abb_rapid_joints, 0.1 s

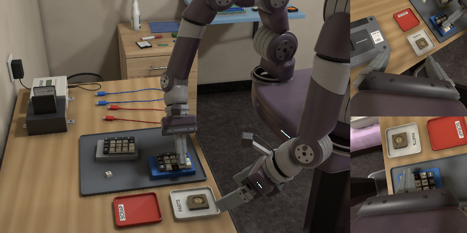R joints -3 14 57 90 75 38 31, 399 -38 55, 8 60 -80, 99 -13 0, 0. L joints 35 9 31 129 90 42 14, 367 219 138, 49 -47 -73, -72 -70 -3, 94. Torso joints 660. Base. Camera 716 924 791, -25 -82 -51, -95 30 0
T_ROB_R: MoveAbsJ [-3.0,13.7,57.1,89.9,75.3,37.9,31.3], vmax, fine, tool0;
T_ROB_R: g_MoveTo 0.0;
T_ROB_L: MoveAbsJ [34.5,8.6,31.1,129.2,89.6,41.8,13.6], vmax, fine, tool0;
T_ROB_L: g_MoveTo 94.0;
Set_torso [660.3];
Set_base [0.0,0.0,0.0];

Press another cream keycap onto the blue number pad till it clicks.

T_ROB_R: MoveAbsJ [-3.1,14.7,57.8,89.0,76.1,37.6,30.6], vmax, fine, tool0;
T_ROB_R: g_MoveTo 0.2;
T_ROB_L: MoveAbsJ [34.4,8.6,31.0,129.1,89.6,41.8,13.8], vmax, fine, tool0;
